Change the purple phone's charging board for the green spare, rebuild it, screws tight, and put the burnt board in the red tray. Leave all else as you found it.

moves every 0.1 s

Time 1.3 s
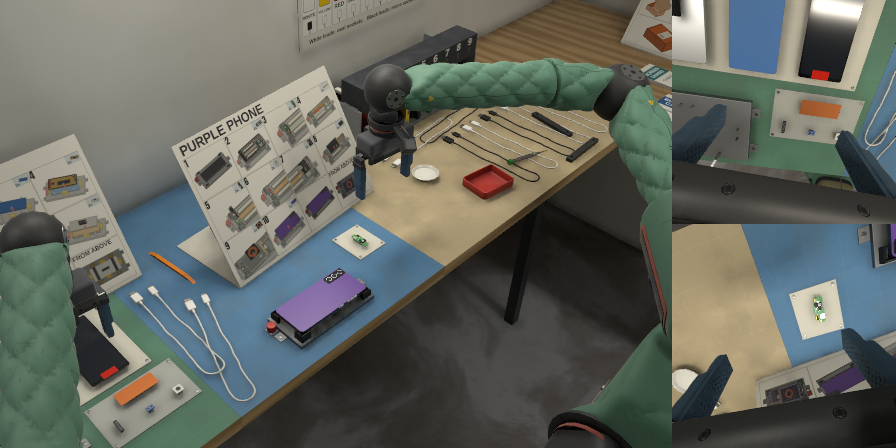C540 R524718543500600500422500437110e646682572 L399715432500600500578500563110e445680315

R502499500 L502498500
R502498500 L501497500
R501494500e494499500 L501493500e498494506
R501489500e494493500 L502489500e498489506
R502485499e495488500 L502484499e498484506
R502482499e495485500 L502481499e498481506
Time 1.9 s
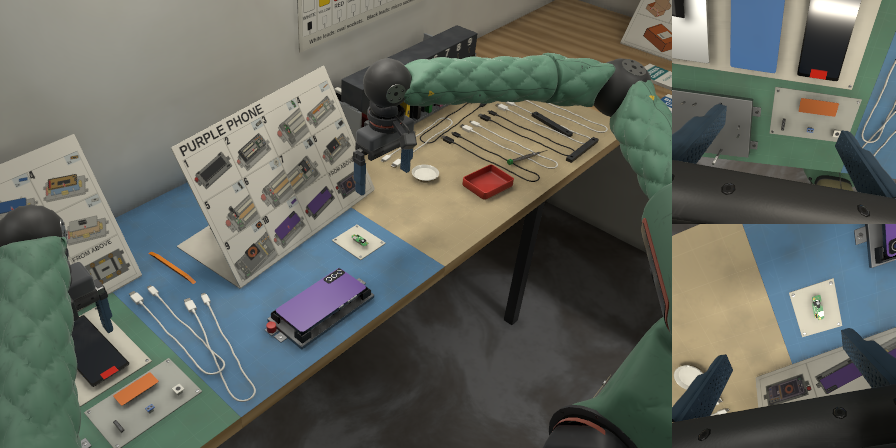C540 R524715543500600500422500437110e646678572 L399711432500600500578500563110e445677315

R501477500e494482500 L501476500e498477507
R501474500e494480500 L501473500e498475507
R502470500e494478499 L501469500e498474508
R502474500e494481499 L502474500e498477507
R502478500e494483500 L502478500e498479507
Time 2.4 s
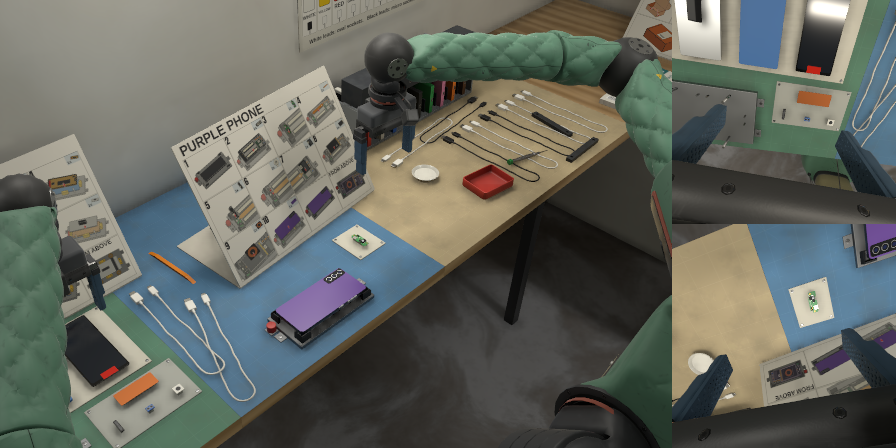C540 R524702543500600500422500437110e646667571 L399698432500600500578500563110e445665316

R501480500e494483500 L502480499e498479506
R501479499e494482500 L502478500e498478506
R502478499e494482500 L502477500e498477507
R502479500e494483500 L502478500e498477507
R502479500e494483500 L502478499e498478507
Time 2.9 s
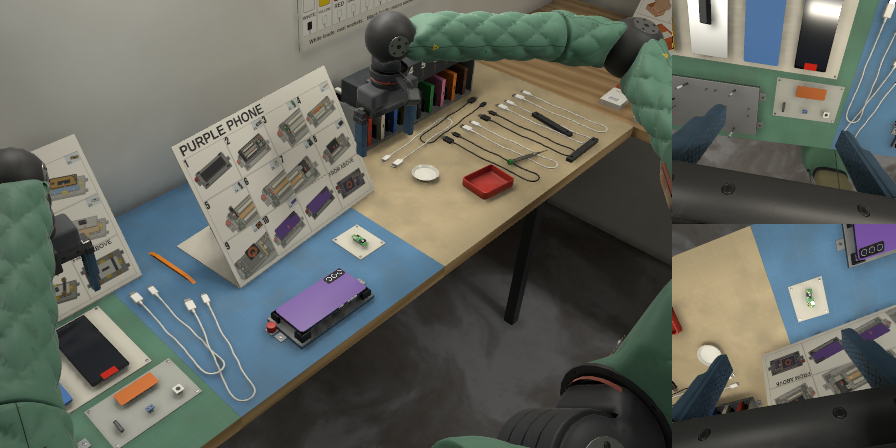C540 R524692543500600500422500437110e646657571 L399688432500600500578500563110e445655316

R501479500e494483500 L502478499e498478507
R501478500e494483500 L501478500e498479507
R502478500e494483500 L501478500e497479508
R502479499e494483500 L502478500e497478507
R502477499e494481500 L502476500e498475507
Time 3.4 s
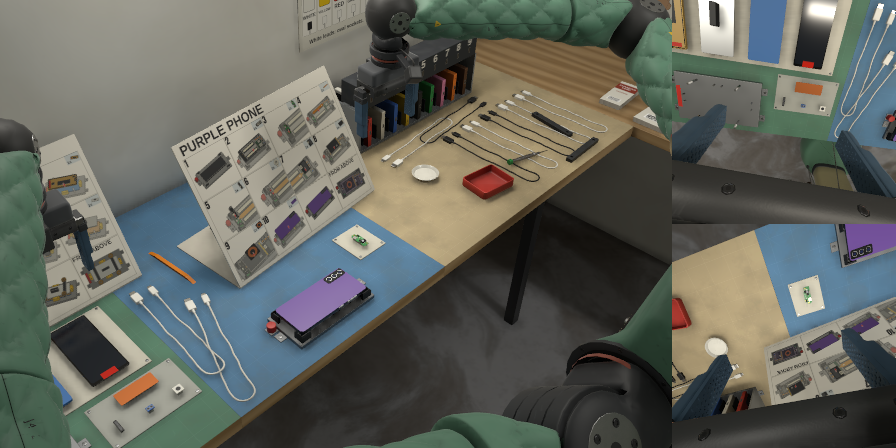C540 R524681543500600500422500437110e646646571 L399678432500600500578500563110e445645315

R502478500e494482500 L502477499e498476507
R502477500e494481500 L502476499e498476507
R501476500e493481500 L502476500e498476507
R501477499e493481500 L502477500e497476508
R502476500e494480500 L501475500e497475508
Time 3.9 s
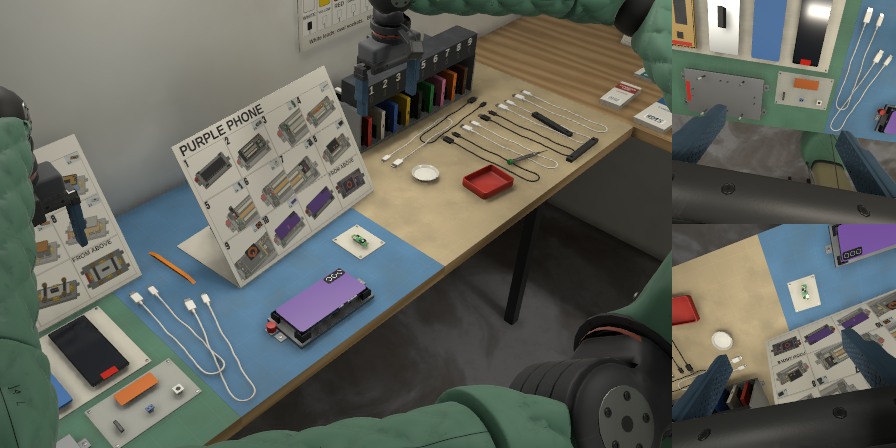C540 R524670543500600500422500437110e646635571 L399666432500600500578500563110e445633315

R502476500e494479500 L501475499e498475508
R502476500e494480500 L502475500e498475508
R502477499e493481500 L502476500e498476508
R502477500e493481500 L502476500e498476508
R501479500e493483500 L502478499e498477507
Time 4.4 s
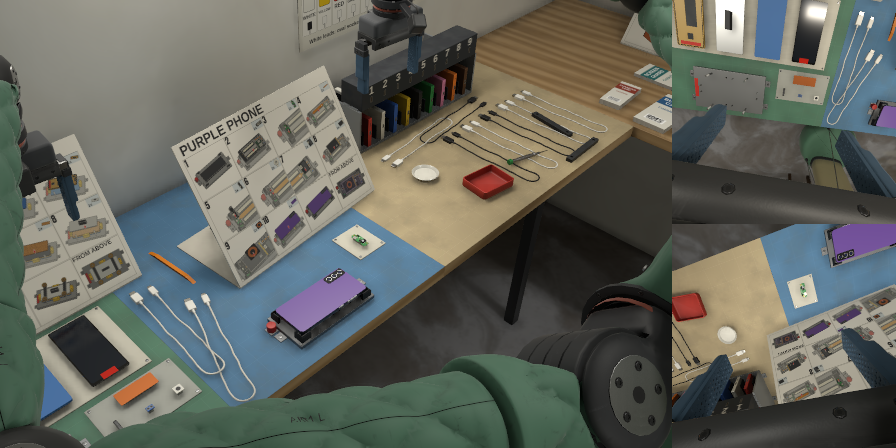C540 R524659543500600500422500437110e646623571 L399655432500600500578500563110e445622315

R501478500e493482500 L502478500e498477507
R502478499e493482500 L502478500e497477508
R502480499e494482500 L502479500e497476508
R502484500e494485500 L502483499e498478507
R502489500e494491500 L502488499e498485507
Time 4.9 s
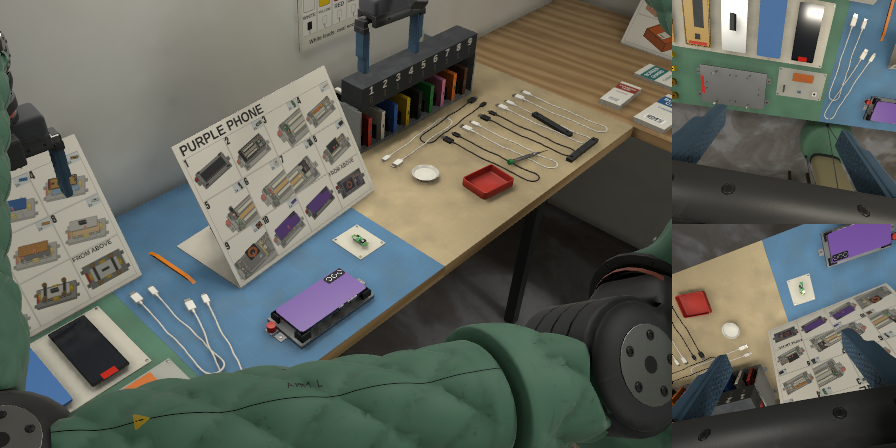C540 R524649543500600500422500437110e646613572 L399645432500600500578500563110e445611315

R502494500e493497500 L502493500e497492508
hold
hold
hold
hold
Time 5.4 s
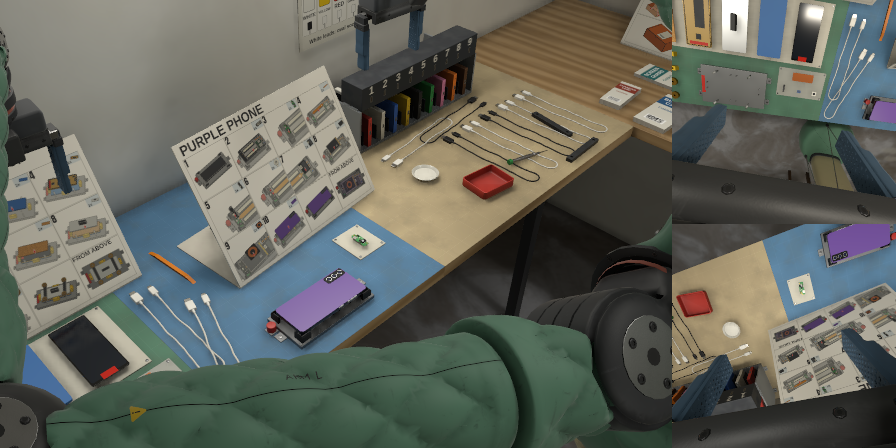C540 R524648543501600500422500437110e646611572 L399644432500600500578500563110e445610315

hold
B499499495
B498496483
B496492467
B494488453
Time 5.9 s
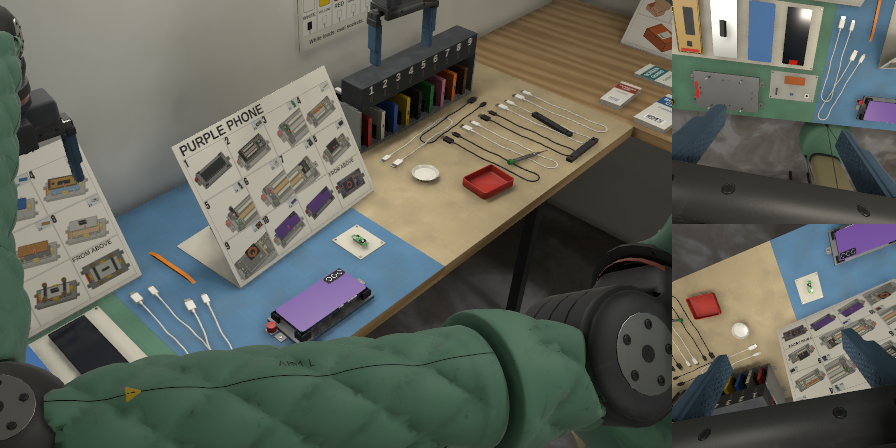C540 R532648547501600500419501441110e657611571 L402645442501600500581499559110e444609324

B492485440
B491482431
B490481427
B490482429
B491483433
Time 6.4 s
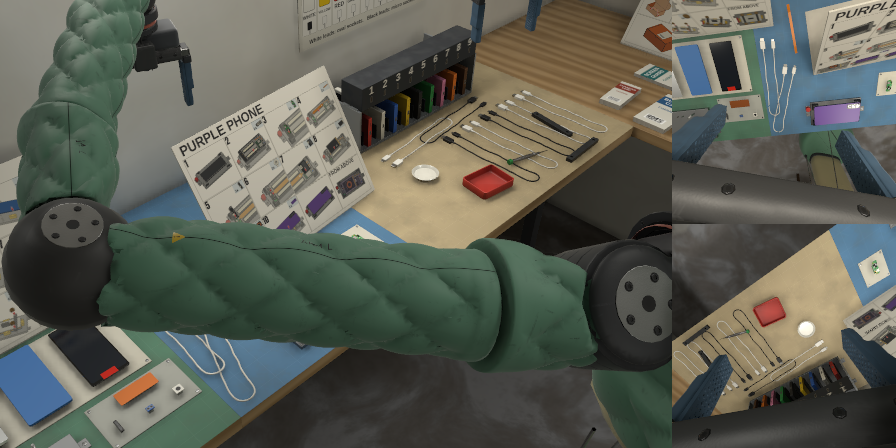C540 R578648566500600500409500459110e709611560 L429644491500600500591500541110e443610370

B493486444
B494489457
B496493472
hold
hold
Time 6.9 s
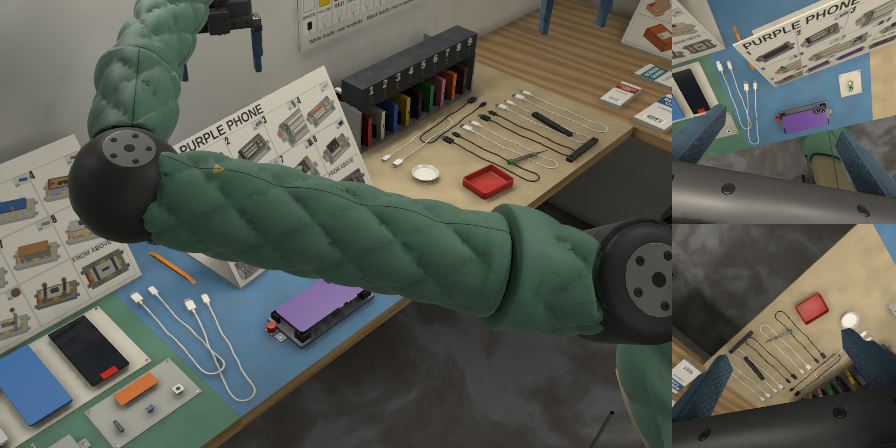C540 R612648572500600500404500474110e735611549 L453644520500600500596500526110e448610394

hold
hold
hold
hold
hold
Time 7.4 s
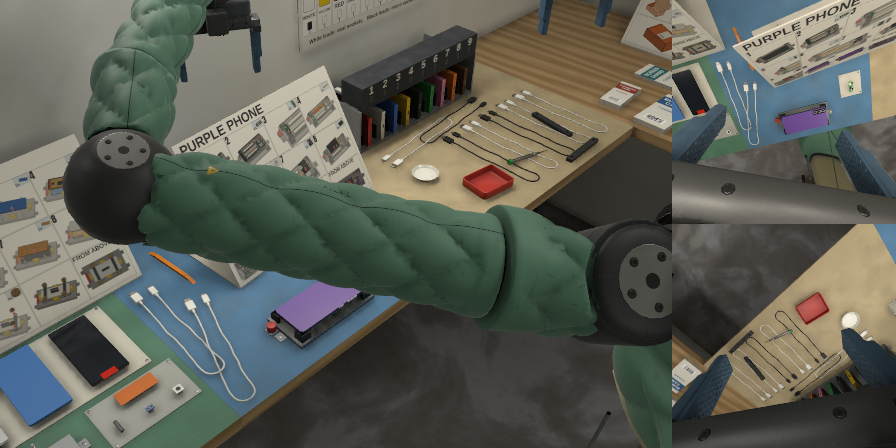C540 R612648572500600500403500474110e736611548 L453644521500600500596500526110e448610395

hold
hold
hold
R506500499497507499460 L513502506500496500460
R511501499494515498460 L527506513500492500460
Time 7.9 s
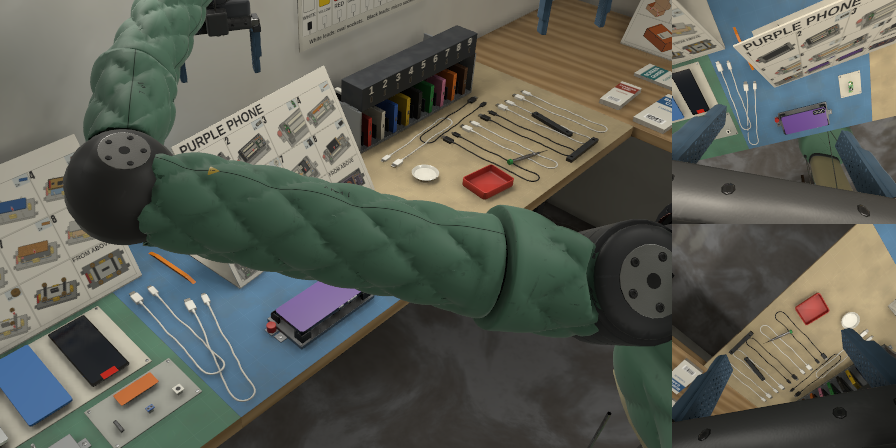C540 R612648571501600498403501477110e735611549 L453645521500600500596500528110e448609395

R517503499491523497460 L541510521500488500460
R518503499490527496460 L547513524500486500500e507484534
R518503499489528496460 L549515526500485500460e509482538
R517502498489529496460 L549515526500485500460e510483540
R517503498489529496467 L548515526501485500500e510487541
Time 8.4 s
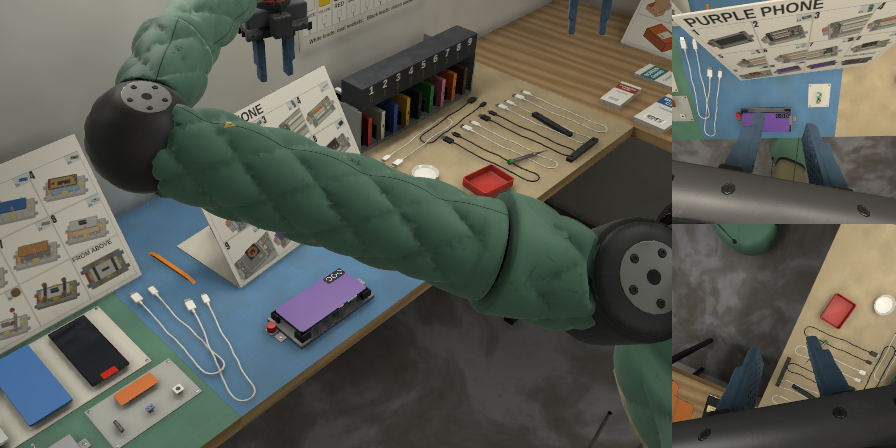C540 R620650571502598479403507523034e740613547 L476652534500600499586501551029e451602409

R516502498489529496500 L548514526501485500500e512487543
R516502498488529496500 L549515525500484500500e514488545
R517502499488529496500e511506497 L549515526500484500500e516488547
R517503499489529496500e513505496 L550514527501485499500e518489548
R516502499489529496500e514506495 L550514527501485499500e519490548
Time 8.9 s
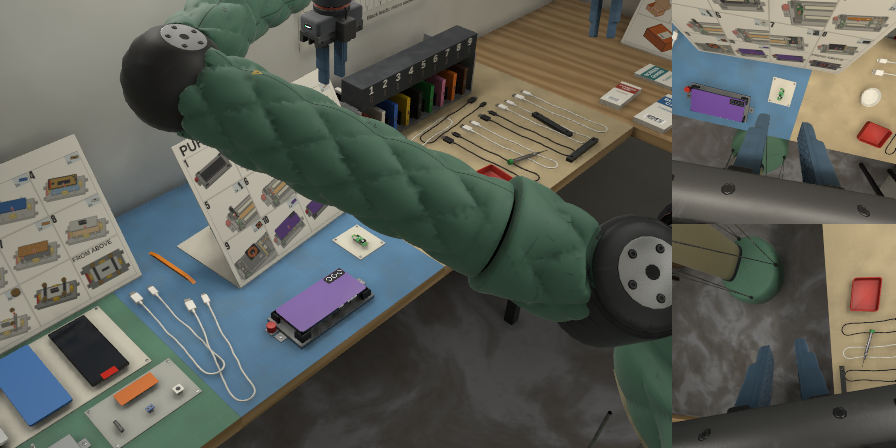C540 R628652571494592461428523566022e749615544 L501661548500600499569500573030e458595428

R516502499489530496500e515508495 L550514526501484500500e521492550
R515502500488529496500e516508494 L549515526500484500500e523493551
R515503500488529496500 L549515526500485500500e526494551
R515503501488530496500 L549516527501485500500e529495552
R515502501489529496500 L549514526501485500500e530496550
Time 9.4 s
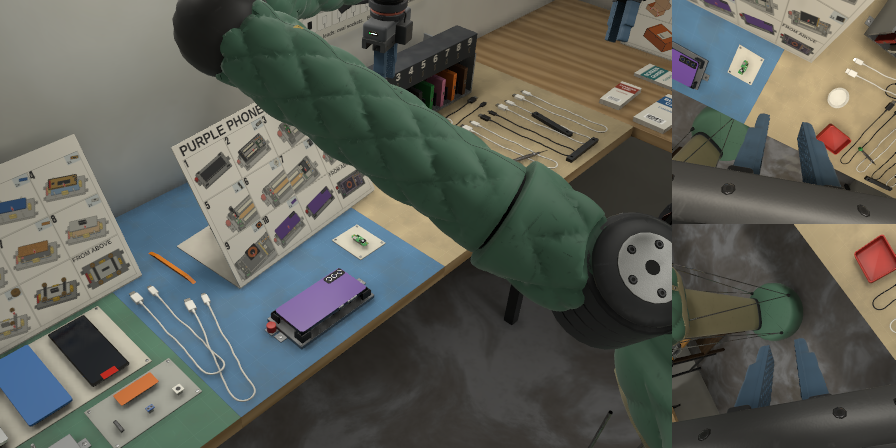C540 R635655572476583450472543586022e760618539 L526670562500600500546500589030e469590450

R515501501489530496500 L549514526501484500500e532499551
R515502501489529496500 L548514526501484500500e533502550
R514503501489529496500 L548514526501485499500e535503549
R513502502489529496500 L548515525500485499500e537504549
R513502502489529496500 L548516526500484500500e539506548
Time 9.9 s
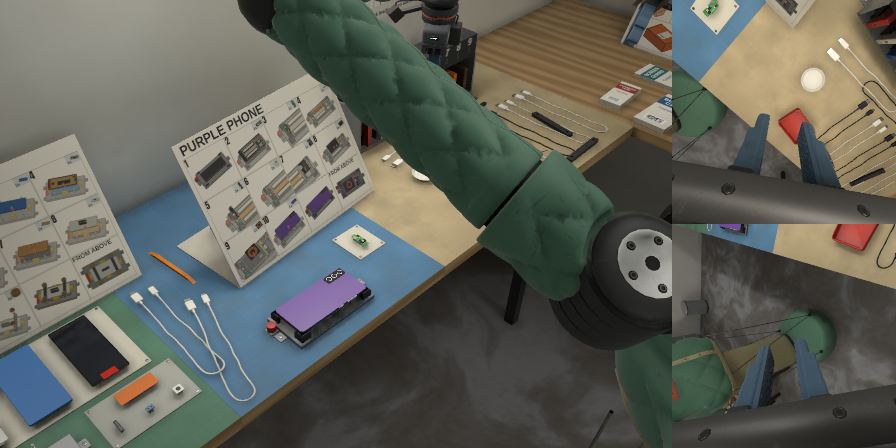C540 R643656573456576452521560577022e774619531 L552678576500600500519500598030e485588472

R513503503489529496500 L547515526501485500500e541508547
R513503503489530496500 L547516526501485500500e542510545
R513502502489529496500 L546514526501485500500e543511543
R513502502489527496500 L547515525501484499500e545513542
R510502502492521497500 L546514525501485499500e546515540
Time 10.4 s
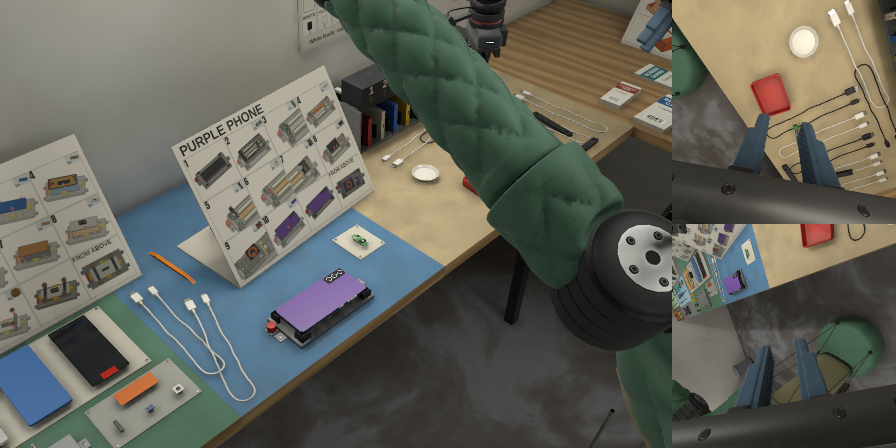C540 R650659575439571465557570543022e787620521 L576687590500600500491500600030e506590492

R506500501494515498500 L546516526500485500500e549518539
R502499500497508499500 L546516526500485500500e550520538
L545517526501484500500e550522535
L545520525501483500500e551526534
L542524523501484500500e550529531
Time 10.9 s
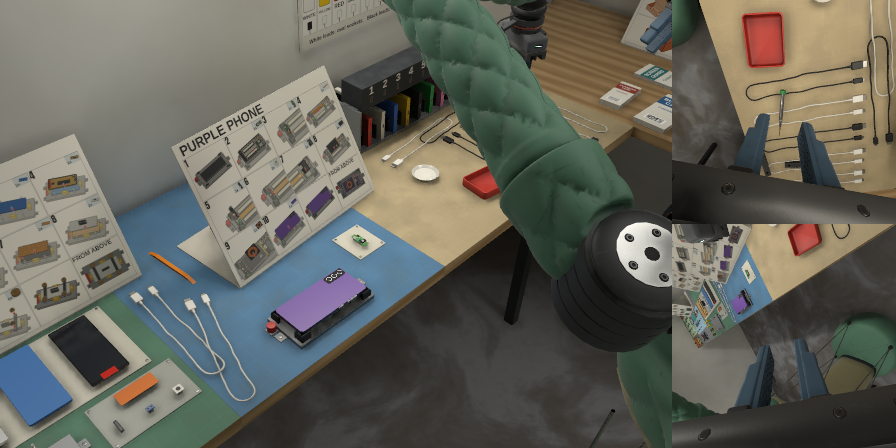C540 R652659576436570470564571530022e790620518 L601696604500600499463501593030e529596508

L539531521501489500500e548534529
L536536519501493500500e546538526
L531543516e542545524
L524546513e536547520
L521551511e535552519
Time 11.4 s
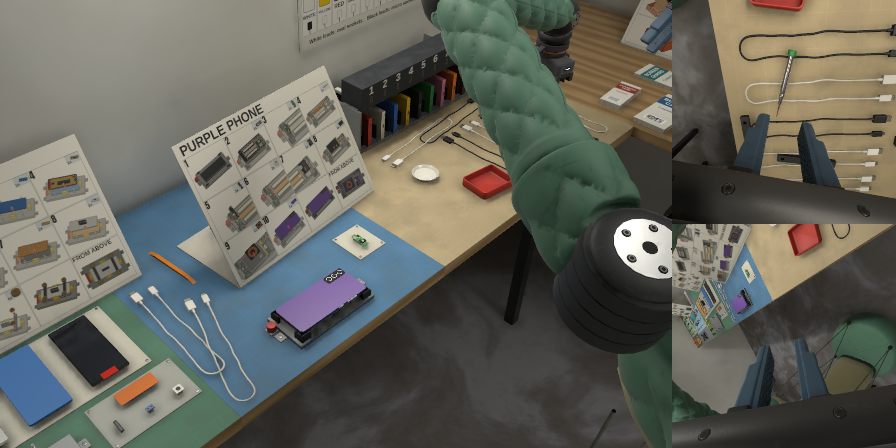C540 R652659576436570470564571530022e790620518 L618714614500600499452500588030e549612519

L518550510e533551515
L515543508e531548513
L511532505e526541510
L506516502e519527506
hold
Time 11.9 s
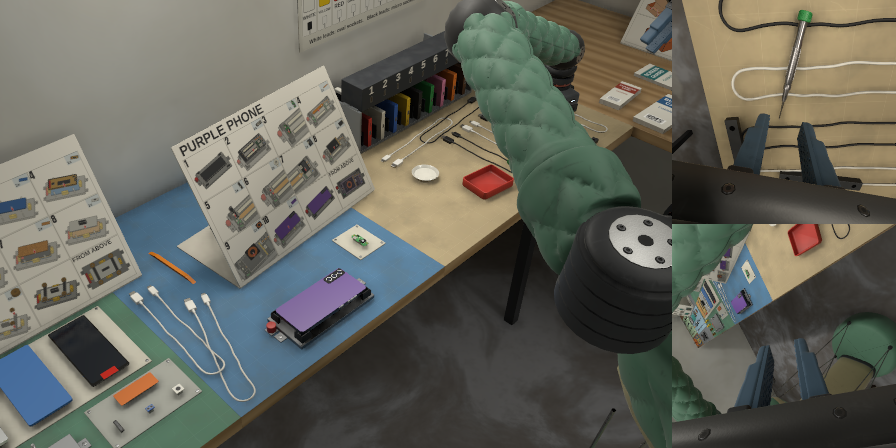C540 R652659576436570470564571530022e790620518 L626737619500600499452500588030e559627523

hold
hold
hold
hold
R499498498
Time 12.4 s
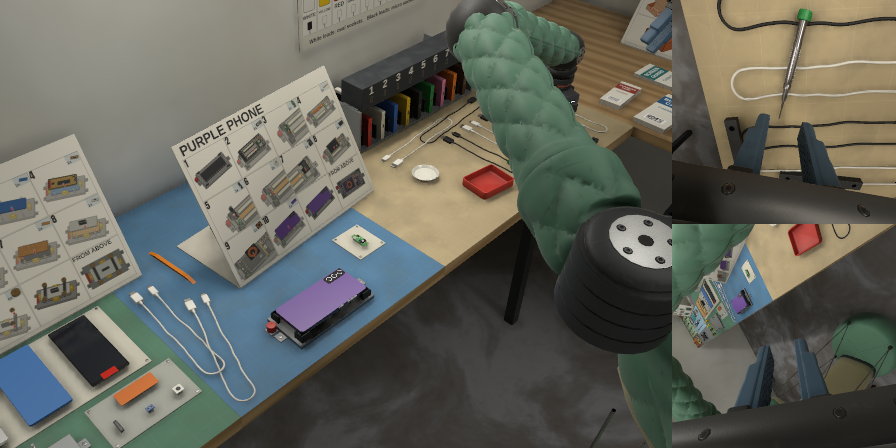C540 R652659576436570470564571530022e790620518 L626737619500600500453500588030e559627523

R499497497 L499497498
hold
hold
hold
hold
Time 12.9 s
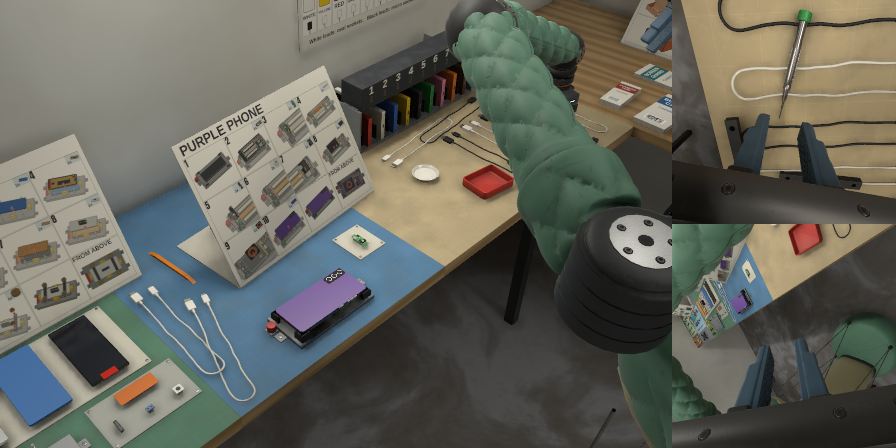C540 R652659576436570470564571530022e790620518 L626736618500600500453500588030e559626523

L499510496500500500490
L498520494
L497524494
L498518497
L499510498
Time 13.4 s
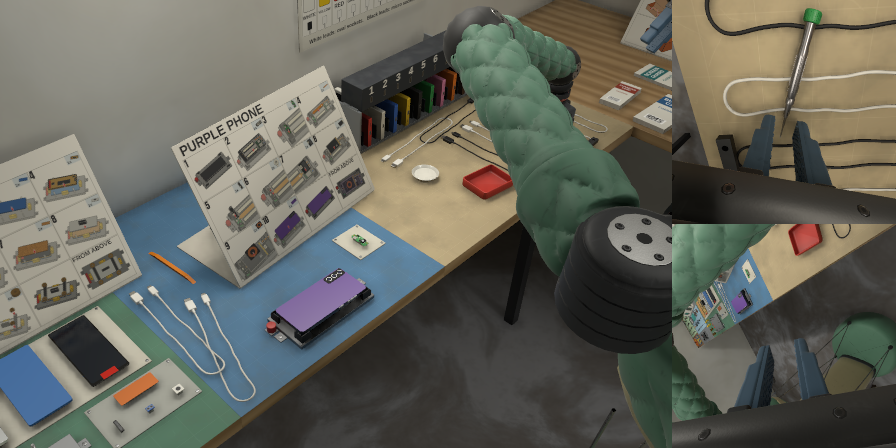C540 R652659576436570470564571530022e790620518 L626746617500600500453500588020e559632524

hold
L499498499
hold
L499499499
L499501499
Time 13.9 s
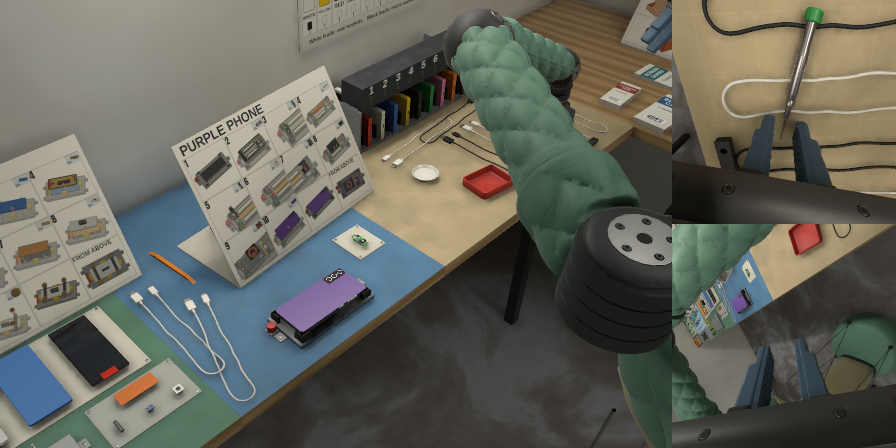C540 R652659576436570470564571530022e790620518 L626746617500600500452500588020e559633524

L500502499
L500503499
L500503498
L499503498
Re495503505 L499502498e510513502
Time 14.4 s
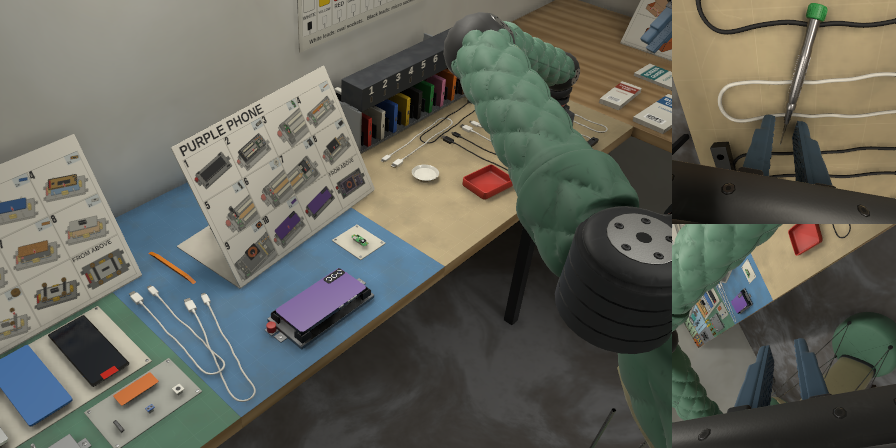C540 R652659576436570470564571530022e790620518 L626749617500600500452500588020e559635524

L499502499e512514502
L500502499e510515503
L500498498
hold
hold
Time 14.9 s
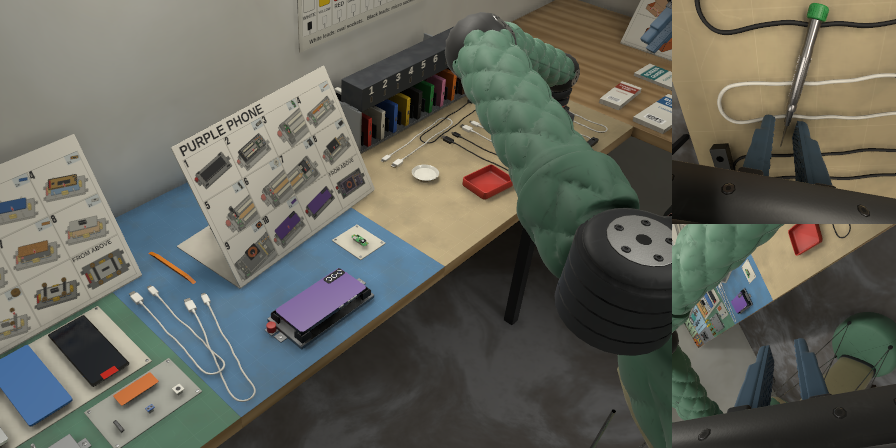C540 R652659576436570470564571530022e790620518 L626749617500600500453500588020e560635524

hold
hold
hold
L499498500501501499500
L498499500501501499480
hold
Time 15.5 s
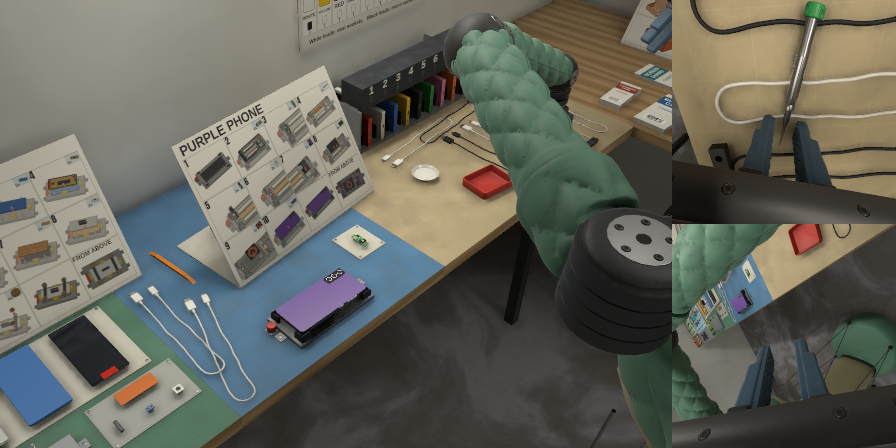C540 R652659576436570470564571530022e790620518 L626749617501600500453500588020e559635524

hold
hold
hold
hold
hold
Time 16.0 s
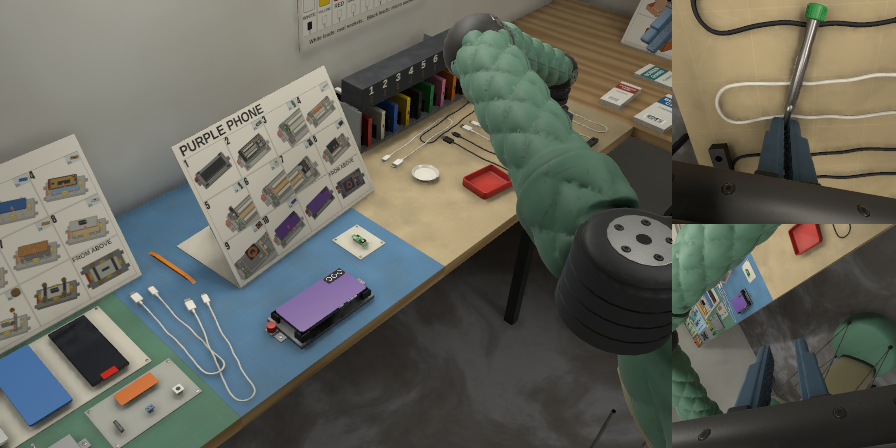C540 R652659576436570470564571530022e790620518 L625749617500600500453500588003e559635524

hold
L499489498
L499476498
L499462499
L499455498e502485499
L499446498e503477498
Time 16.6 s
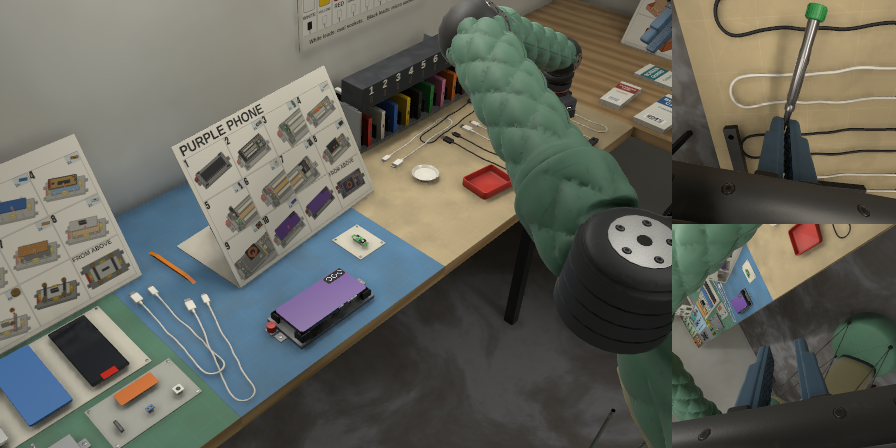C540 R652659576436570470564571530022e790620518 L625737617501600501453499588003e556626523

L500442498e503477497
L499442497e502479497
L497444496499502500500e500481496
L494447492498510498500e493487496
L491455487496519495500e485497496
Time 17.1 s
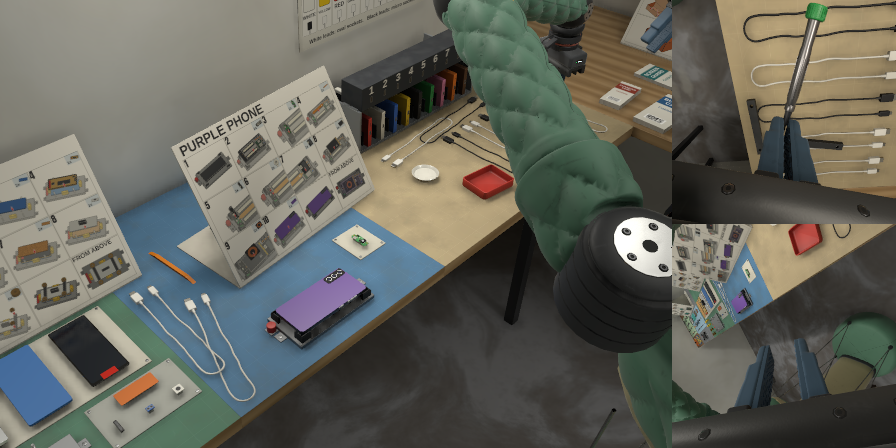C540 R652659576436570470564571530022e790620518 L624708616501600500458501591003e551609519

L488473482494526493500e481511498
L485485480493530492500e480519499
L485495478495532490500e477524499
L485495478497533488500e473524496
L486494478499532486500e472527496
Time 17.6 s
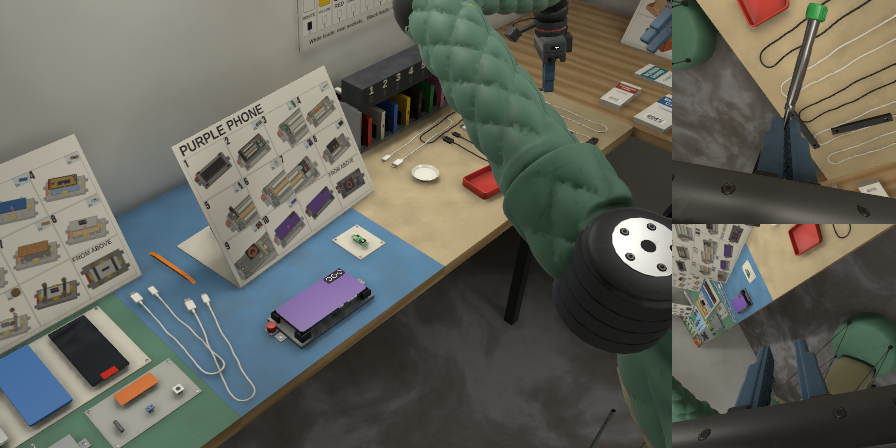C540 R652659576436570470564571530022e790620518 L618700606514598488511511599003e535612515

L486493478500531486500e474528496
L486494479502530485500e474527494
L486494479505530484500
L486494480507530483500
L486494479509529483500
